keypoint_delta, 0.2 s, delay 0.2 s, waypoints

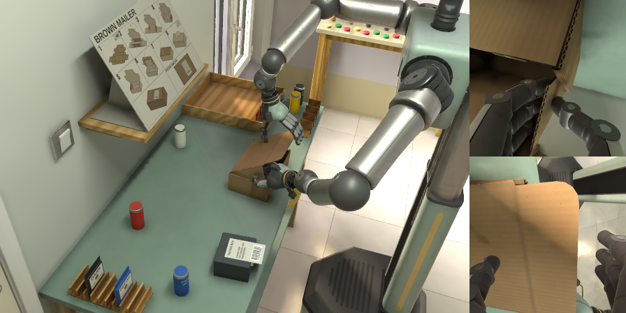R 214 1025 1370, 34 93 -14, 85 -36 -37, 115, tips 0 -67 145, 23 65 147, 0 65 147, -23 66 147. L 133 1113 1267, -58 48 66, -64 24 -73, 0, tips 0 12 144, 23 -4 145, 0 -6 146, -23 -8 147. Base. Camera 2023, 3 63 77, 100 -4 0

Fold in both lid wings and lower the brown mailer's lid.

R500500500495501502502498498i500500500m500500500r500499500 L508495494498501498504500505t500504500i500497499m500497499r500497499 B500500500
